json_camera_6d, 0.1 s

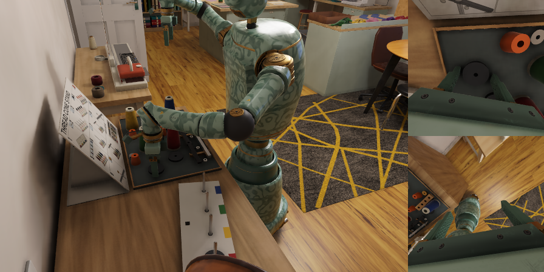R -178 -488 1439, -1 84 54, 8 -54 84, 110. L -172 110 1014, -1 84 54, -8 -54 84, 70. Base. Camera 666, 1 -84 -54
{"right": {"position": [-0.178, -0.488, 1.439], "rotation": [-0.997, -0.051, 0.066, 0.083, -0.541, 0.837], "gripper": 0.110}, "left": {"position": [-0.172, 0.110, 1.014], "rotation": [-0.997, 0.031, -0.069, -0.075, -0.537, 0.840], "gripper": 0.070}, "base": [0.000, 0.000, 0.000]}

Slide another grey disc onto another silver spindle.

{"right": {"position": [-0.178, -0.488, 1.438], "rotation": [-0.997, -0.051, 0.066, 0.083, -0.541, 0.837], "gripper": 0.110}, "left": {"position": [-0.172, 0.111, 1.014], "rotation": [-0.997, 0.029, -0.071, -0.075, -0.536, 0.841], "gripper": 0.070}, "base": [0.000, 0.000, 0.000]}
